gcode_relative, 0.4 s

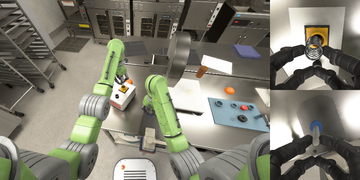R 399 -94 170, 0 0 -100, -50 -87 0, 7, tips 18 -9 148, 18 13 147, -18 5 146, -18 -6 146. L 603 93 216, 0 0 -100, -55 -83 0, 21, tips 18 16 146, 18 -21 146, -18 -5 145, -18 6 145. Base. Head 0 53. Camera 108 -1 771, 60 -1 -80, -1 -100 0

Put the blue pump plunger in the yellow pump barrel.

T1 G91 G1 X0.1 Y-0.1 Z0.0 A0.0 B0.0 C0.0 S0.0
T2 G91 G1 X-3.5 Y-1.2 Z-4.8 A0.0 B-0.4 C0.0 S6.5
